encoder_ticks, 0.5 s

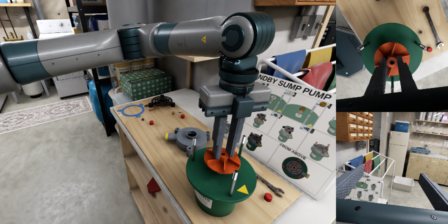R joints 45 75 9 142 -116 72 47, 520 -382 536, 98 19 -7, 18 -98 -3, 128. L joints 93 5 -83 88 -87 97 152, 576 -83 193, 0 0 -100, 93 -36 0, 24. Torso joints 662. Base. Camera 298 -293 491, 44 74 -50, 86 -52 -1
2565,2896,2146,3662,728,2871,2586,128,3112,2107,1105,3047,1057,3157,3779,24,662,0,0,2048

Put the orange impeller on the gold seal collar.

2566,2896,2145,3662,728,2871,2586,128,3100,2109,1097,3051,1046,3147,3780,0,662,0,0,2048
